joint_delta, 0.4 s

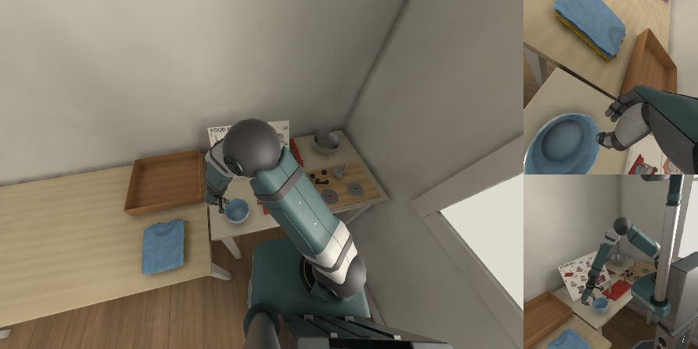R joints -53 40 115 5 -36, 352 370 101, 16 -37 -91, 12 93 -36, 33, tips 15 23 124, 21 71 125, 4 71 125. Torso joints 744. Base. Head 2 56. Camera 10 175 864, 55 2 -83, 3 -100 0

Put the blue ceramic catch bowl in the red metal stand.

R491505525463509500t500500499i500500500m500500500 B500500500 E500500
